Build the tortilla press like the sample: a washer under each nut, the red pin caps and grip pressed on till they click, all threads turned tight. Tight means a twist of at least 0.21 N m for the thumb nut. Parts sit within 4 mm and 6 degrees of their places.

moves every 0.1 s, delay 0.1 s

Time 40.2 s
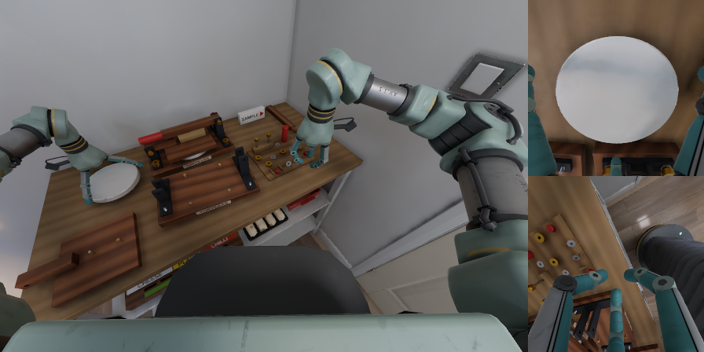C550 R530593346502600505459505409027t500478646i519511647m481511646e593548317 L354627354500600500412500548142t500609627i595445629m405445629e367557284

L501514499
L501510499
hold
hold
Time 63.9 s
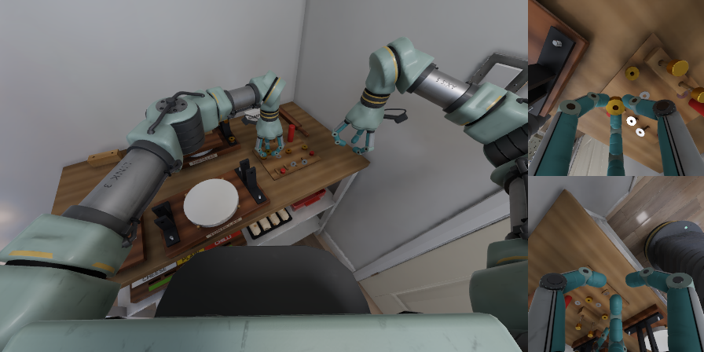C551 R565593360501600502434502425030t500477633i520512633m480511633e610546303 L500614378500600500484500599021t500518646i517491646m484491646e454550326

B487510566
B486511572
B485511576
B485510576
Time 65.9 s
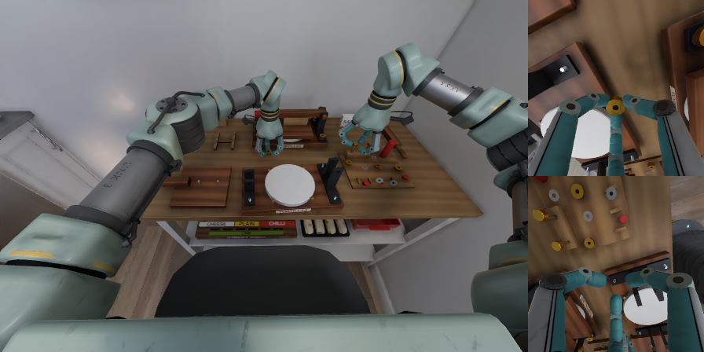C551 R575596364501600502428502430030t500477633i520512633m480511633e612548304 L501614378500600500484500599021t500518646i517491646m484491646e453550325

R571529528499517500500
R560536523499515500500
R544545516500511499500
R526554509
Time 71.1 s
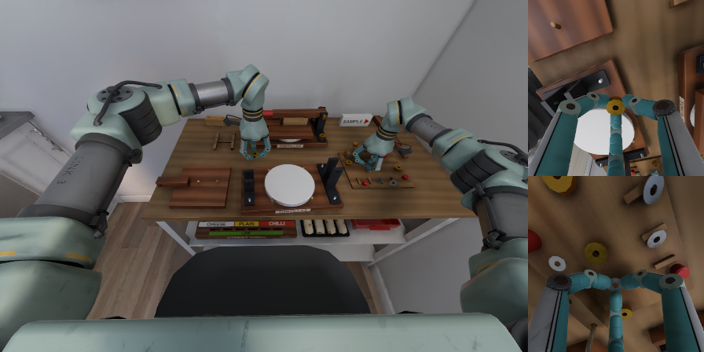C551 R600629375500600500415500448017t500483633i514508633m485508633e609564304 L486606366500600501478499597021t500518646i517491646m484491646e428544324

R469446487500469500500 L444485453499492500500
R458454483500460500500 L445490455499492500500
R453459481500455500500 L446492456499492500500
R452462480499453500500 L446493456499493500500
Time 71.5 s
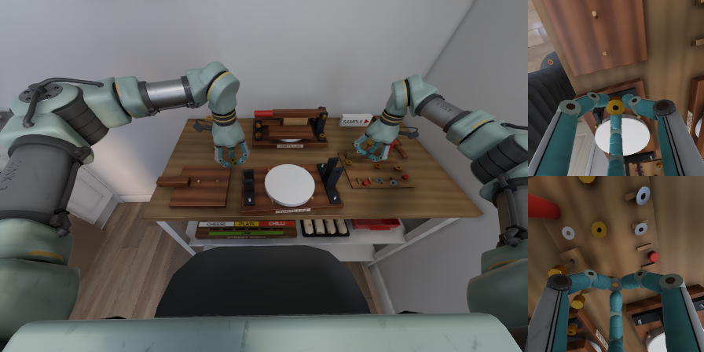C551 R593613373500600500431500428017t500483633i514508633m485508633e612555304 L469601352500600501469499595021t500518646i517491646m484491646e406541318

R452464480499452500500 L447493456499493500500
R451467481499452500500 L447493456499493500500
R451471480500452501500 L447493456499493500500
R451478481500453501500 L447493456499493501500
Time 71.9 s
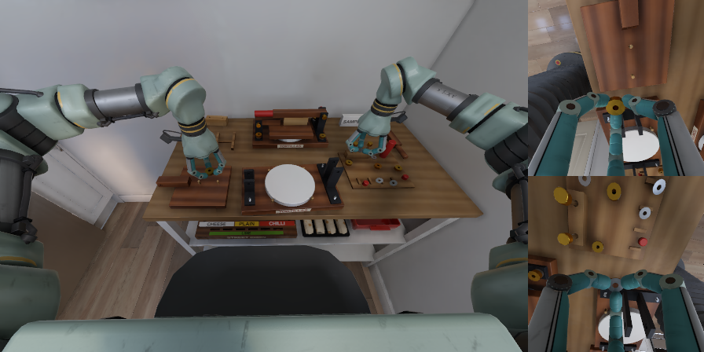C551 R579602367500600500475500403017t500483633i514508633m485508633e612548304 L453599339500600500462500592021t500518646i517491646m484491646e389541308

R452484480500453501500 L448493457499493501500
R452491480500453500500 L454494460499493501500
R452495480500452500500 L461495466500494500500
R452498481500452500500 L474496477500496500500
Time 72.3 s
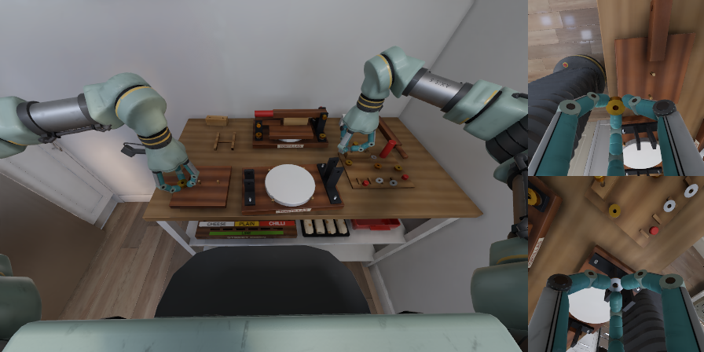C550 R564597361500600500525500403017t500483633i514508633m485508633e609543307 L437597326500600500455500589021t500518646i517491646m484491646e374541295

R452499481499452500500 L486497487
R453500481499453500500
R453502481499453501500
R453504481500453501500
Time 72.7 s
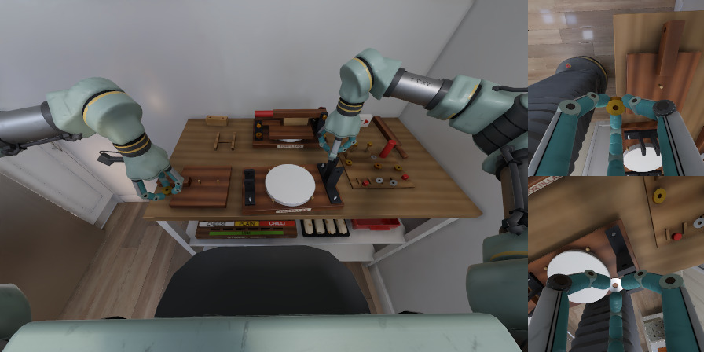C550 R549596356501600500570499428017t500483633i514508633m485508633e603541311 L431597320500600500452500588021t500518646i517491646m484491646e369541288

R453506480500452501500e474501516
R452506480500452501500e471503517
R452507480500453500500
R452507481500453501500
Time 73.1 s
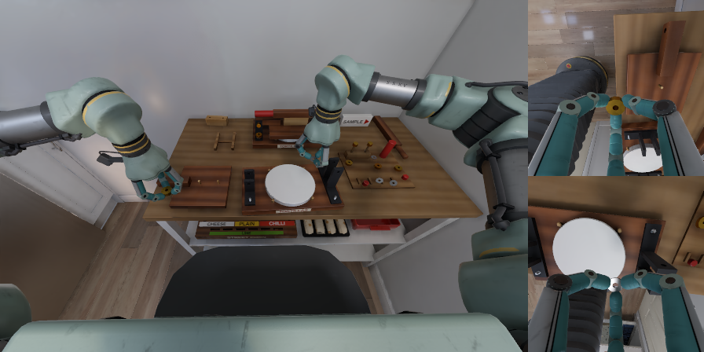C550 R534598350500600500596500472017t500483633i514508633m485508633e596540315 L430597320500600500452500588021t500518646i517491646m484491646e368541287

R453507481500453501500
R453507480500452501500
R453506480500452501500
R453506480500452500500
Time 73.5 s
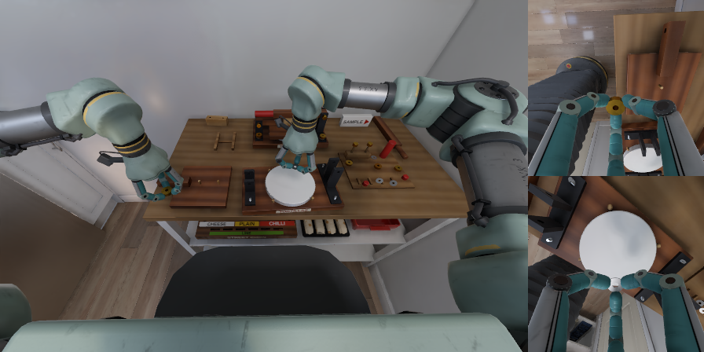C550 R519601344500600500597500522017t500483633i514508633m485508633e586540320 L431597320500600500452500588021t500518646i517491646m484491646e369541287

R453506481500453500500
R453507481500453500500
R453507481500453501500
R453507480500453501500
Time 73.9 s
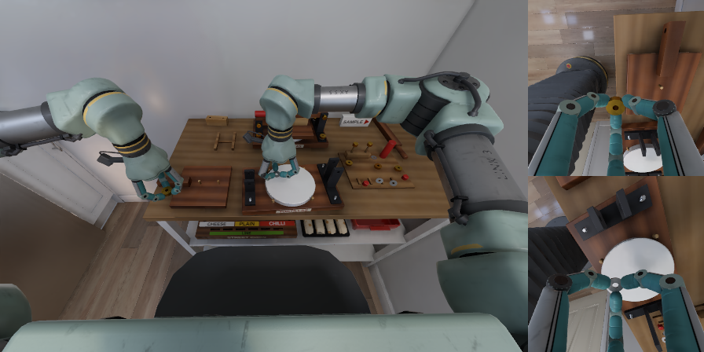C550 R504603339501600500574500567017t500483633i514508633m485508633e573538324 L431597320500600500452500588021t500518646i517491646m484491646e369541287

R454509480500454501500
R460521483500459501500e459513506
R468535486500466501500
R480544490500478500500
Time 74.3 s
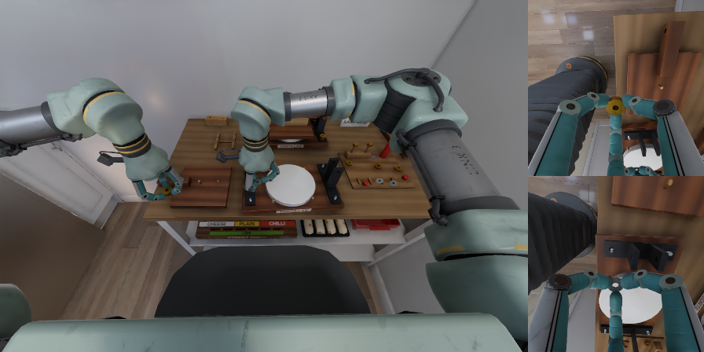C550 R490607333500600500533500594017t500483633i514508633m485508633e560538326 L431597320500600500452500588021t500518646i517491646m484491646e369541287

R490545494
R497533497500495500500
hold
hold
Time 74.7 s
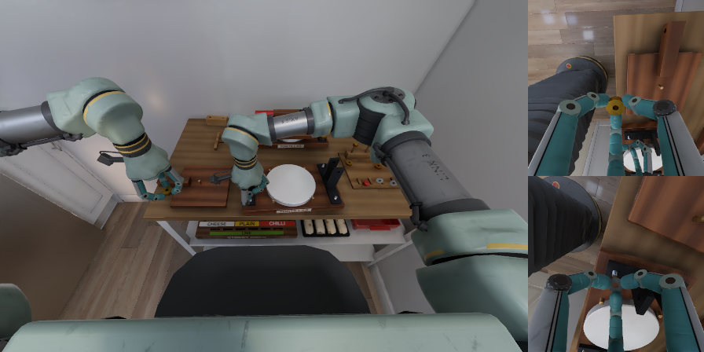C550 R485620331501600499514501599017t500483633i514508633m485508633e554547327 L431597320500600500452500588021t500518646i517491646m484491646e369541288

hold
Lt501489495i484509491
Lt501489495
Ri497498498m504499497 Lt501489495
Lt501489495
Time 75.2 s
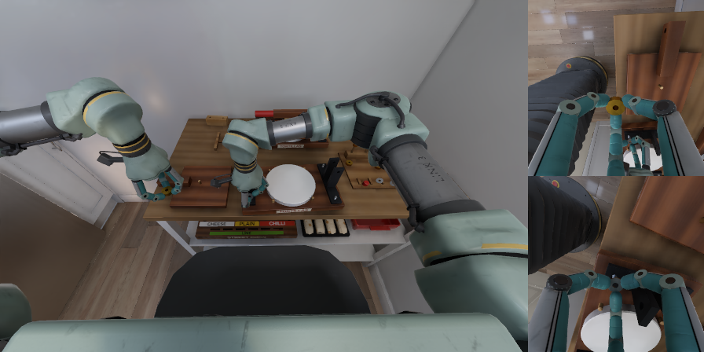C550 R485622331500600499514501599017t500483633i514508633m485508633e553548328 L431597320500600500452500588021t500518646i517491646m484491646e369541288

R502499499 L502499499t501489495
R503499499 L503499500t501489495
Lt501489495
R503499499 Lt501489495
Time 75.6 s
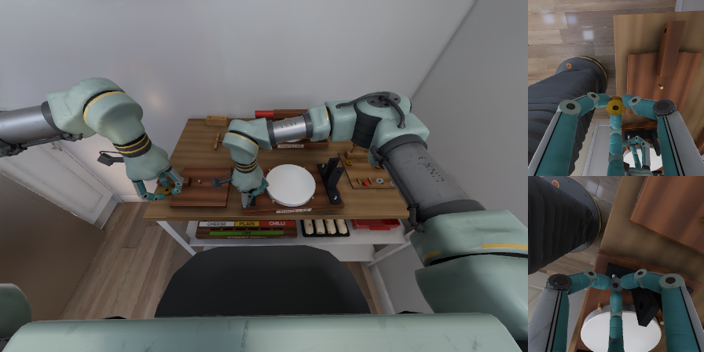C550 R485622331500600499514501599017t500483633i515507633m485509632e554548328 L431597320500600500452500588021t500518646i517491646m484491646e369541288

Lt501489495
Rm504498498 Lt501489495
Lt501489495
Ri496499497 Lt501489495
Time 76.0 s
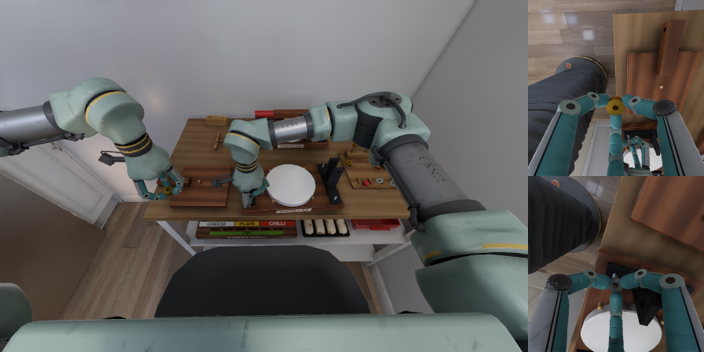C550 R485622331500600499514501599017t500483633i515507633m485509632e554548328 L431597321500600500452500588021t500518646i517491646m484491646e369541288

Rt500502498 Lt501489495
R500501498501500500500 Lt501489495
R500503497 Lt501489495
R500505497 Lt501489495
